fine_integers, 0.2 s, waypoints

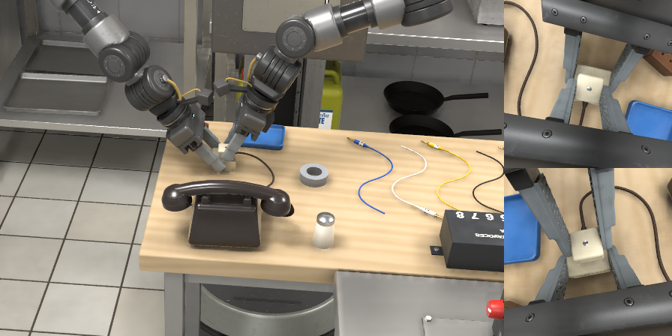R 446 -130 18, -2 68 -74, 100 3 0, 50. L 449 -111 42, 1 -42 -91, -100 -3 1, 31. Camera 1876 -43 985, -82 -1 -57, -5 100 5
44610,-13034,1810,-17565,-18142,-6858,4973,44943,-11110,4211,20139,-19515,4344,3093

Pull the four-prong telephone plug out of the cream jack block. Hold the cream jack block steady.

44625,-13054,1190,-17637,-18167,-6796,3972,44963,-11106,5395,20092,-19479,4386,0
